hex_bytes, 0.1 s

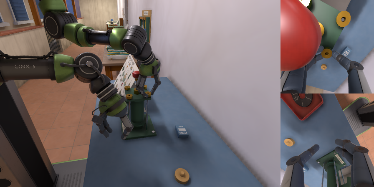R -81 363 367, 0 100 0, -94 0 34, 40, tips 0 -30 146, 12 28 146, -12 28 147. L 40 308 561, -2 100 0, 88 1 48, 18, tips 0 18 145, 12 -17 145, -12 -16 146. Base. Camera 1259, 1 49 87, 100 -1 0

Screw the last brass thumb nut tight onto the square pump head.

800800800800800800AD38008008008008008008008008008007FE7FA804803813FA4800800800800800800800800800800800800
